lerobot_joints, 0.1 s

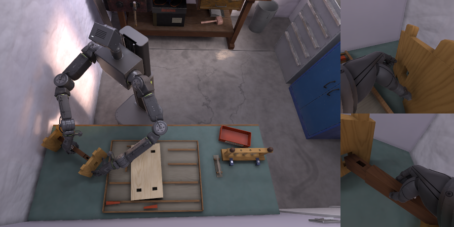R joints 84 0 -90 60 59 -56 62, 633 124 95, -4 21 -98, 98 18 -1, 21, tips 13 21 105, 18 55 106, 3 55 106, -10 54 103, -23 53 92. L joints 43 62 -48 82 108 -34 20, 608 305 81, 13 -78 -62, -99 -17 0, 81, tips 12 10 103, 17 -89 104, 4 -90 105, -10 -90 102, -24 -88 86. Torso joints 641. Base. Camera 509 748 1306, -36 -24 -90, -63 77 5
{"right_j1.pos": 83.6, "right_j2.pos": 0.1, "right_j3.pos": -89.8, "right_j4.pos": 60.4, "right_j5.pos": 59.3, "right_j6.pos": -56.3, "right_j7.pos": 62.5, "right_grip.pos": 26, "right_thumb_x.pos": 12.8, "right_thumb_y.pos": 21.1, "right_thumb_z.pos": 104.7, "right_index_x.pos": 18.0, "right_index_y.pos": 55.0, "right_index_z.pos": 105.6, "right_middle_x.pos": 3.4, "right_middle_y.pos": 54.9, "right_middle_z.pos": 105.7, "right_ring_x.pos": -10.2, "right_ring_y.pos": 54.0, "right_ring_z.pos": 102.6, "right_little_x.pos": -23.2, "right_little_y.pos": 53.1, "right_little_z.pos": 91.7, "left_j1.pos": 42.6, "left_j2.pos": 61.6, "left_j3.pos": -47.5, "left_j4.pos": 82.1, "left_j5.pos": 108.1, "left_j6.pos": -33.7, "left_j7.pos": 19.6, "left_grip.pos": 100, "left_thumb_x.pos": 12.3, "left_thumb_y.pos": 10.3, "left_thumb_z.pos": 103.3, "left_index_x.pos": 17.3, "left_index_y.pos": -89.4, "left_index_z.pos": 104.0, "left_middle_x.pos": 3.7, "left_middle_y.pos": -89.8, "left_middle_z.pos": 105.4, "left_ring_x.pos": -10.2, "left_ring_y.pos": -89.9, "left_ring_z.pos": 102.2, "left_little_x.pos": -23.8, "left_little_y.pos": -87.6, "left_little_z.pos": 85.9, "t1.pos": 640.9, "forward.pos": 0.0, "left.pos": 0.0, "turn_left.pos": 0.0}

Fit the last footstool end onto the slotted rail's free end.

{"right_j1.pos": 83.5, "right_j2.pos": -1.2, "right_j3.pos": -89.5, "right_j4.pos": 59.1, "right_j5.pos": 59.6, "right_j6.pos": -56.4, "right_j7.pos": 62.4, "right_grip.pos": 8, "right_thumb_x.pos": 13.8, "right_thumb_y.pos": 39.1, "right_thumb_z.pos": 99.7, "right_index_x.pos": 17.6, "right_index_y.pos": 46.4, "right_index_z.pos": 103.3, "right_middle_x.pos": 3.6, "right_middle_y.pos": 50.4, "right_middle_z.pos": 104.2, "right_ring_x.pos": -10.7, "right_ring_y.pos": 51.3, "right_ring_z.pos": 101.9, "right_little_x.pos": -22.7, "right_little_y.pos": 51.8, "right_little_z.pos": 91.5, "left_j1.pos": 42.8, "left_j2.pos": 61.3, "left_j3.pos": -47.8, "left_j4.pos": 82.4, "left_j5.pos": 107.6, "left_j6.pos": -33.5, "left_j7.pos": 20.1, "left_grip.pos": 100, "left_thumb_x.pos": 12.4, "left_thumb_y.pos": 10.2, "left_thumb_z.pos": 103.4, "left_index_x.pos": 17.3, "left_index_y.pos": -89.5, "left_index_z.pos": 104.6, "left_middle_x.pos": 3.3, "left_middle_y.pos": -89.6, "left_middle_z.pos": 105.3, "left_ring_x.pos": -10.1, "left_ring_y.pos": -89.9, "left_ring_z.pos": 102.2, "left_little_x.pos": -23.9, "left_little_y.pos": -87.6, "left_little_z.pos": 86.0, "t1.pos": 641.0, "forward.pos": 0.0, "left.pos": 0.0, "turn_left.pos": 0.0}
